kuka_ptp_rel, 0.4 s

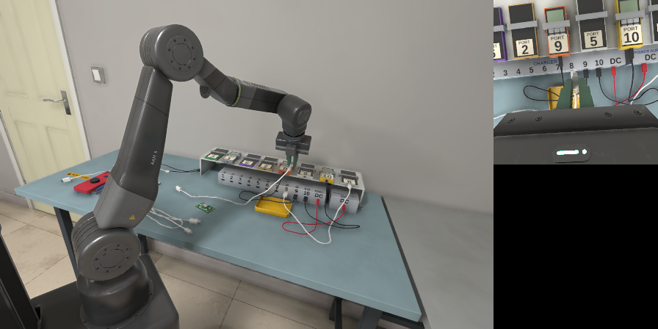R joints -2 31 69 15 57 -36, 669 13 180, 37 24 -90, 54 -84 0, 10. Torso joints 339. Base. Camera 44 -508 505, 57 72 -40, 80 -60 5

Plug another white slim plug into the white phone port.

PTP_REL {A1 2.09, A2 9.65, A3 -6.70, A4 -0.10, A5 -0.02, A6 -3.65}
GRIP(0.0)
